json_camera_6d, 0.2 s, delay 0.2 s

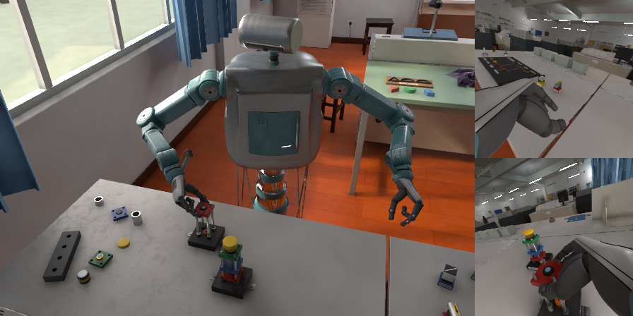R -119 168 1263, 80 60 7, -33 53 -78, 32, tips 14 16 124, 15 80 125, 6 45 63. L 509 195 1193, -56 82 -9, -67 -39 63, 11, tips 15 -28 124, 15 -66 125, 6 -44 74. Base. Camera 1770, -4 -83 -55
{"right": {"position": [-0.119, 0.168, 1.263], "rotation": [0.503, -0.604, -0.618, -0.328, 0.528, -0.783], "gripper": 0.032, "thumb": [0.014, 0.016, 0.124], "index": [0.015, 0.080, 0.125], "middle": [0.006, 0.045, 0.063]}, "left": {"position": [0.509, 0.195, 1.193], "rotation": [-0.482, -0.417, -0.771, -0.674, -0.386, 0.630], "gripper": 0.011, "thumb": [0.015, -0.028, 0.124], "index": [0.015, -0.066, 0.125], "middle": [0.006, -0.044, 0.074]}, "base": [0.000, 0.000, 0.000]}

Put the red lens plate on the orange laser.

{"right": {"position": [-0.117, 0.217, 1.295], "rotation": [0.503, -0.604, -0.618, -0.328, 0.528, -0.783], "gripper": 0.017, "thumb": [0.016, 0.038, 0.119], "index": [0.018, 0.057, 0.121], "middle": [0.006, 0.045, 0.063]}, "left": {"position": [0.509, 0.195, 1.193], "rotation": [-0.482, -0.417, -0.771, -0.674, -0.386, 0.630], "gripper": 0.012, "thumb": [0.015, -0.028, 0.124], "index": [0.015, -0.066, 0.125], "middle": [0.007, -0.044, 0.074]}, "base": [0.000, 0.000, 0.000]}
